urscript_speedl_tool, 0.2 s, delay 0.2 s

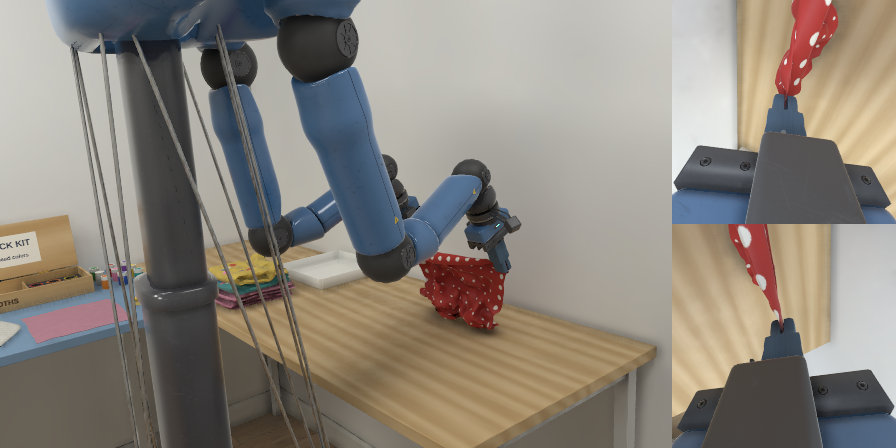R 333 387 1304, 33 91 24, 74 -41 53, 2. L 170 387 1530, 33 92 23, -74 40 -54, 2. Base. Camera 1368, -1 20 98, 100 7 0

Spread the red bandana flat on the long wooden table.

speedl(in_tool([0.000, -0.135, 0.050, 0.12, -0.01, 0.00]), a=5) # right
rq_move(250) # right
speedl(in_tool([0.000, 0.137, 0.057, -0.16, 0.00, 0.00]), a=5) # left
rq_move(255) # left
set_base([0.000, 0.000, 0.00])
